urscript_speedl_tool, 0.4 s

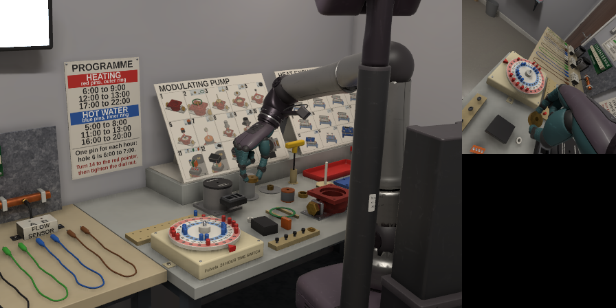R 60 444 1318, 0 100 -1, -84 0 -55, 13, tips 15 27 124, 15 66 125, 7 45 63, -10 42 56, -22 42 51. Base. Camera 585, 0 28 96, 100 -1 0

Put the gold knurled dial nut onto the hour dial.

speedl(in_tool([0.051, 0.208, 0.005, 0.00, -0.01, -0.70]), a=5)
rq_move(255)
set_thumb([0.000, 0.000, 0.000])
set_index([0.000, 0.000, 0.000])
set_middle([0.000, 0.000, 0.000])
set_ring([0.000, 0.000, 0.000])
set_little([0.000, 0.000, 0.000])
set_base([0.000, 0.000, 0.000])
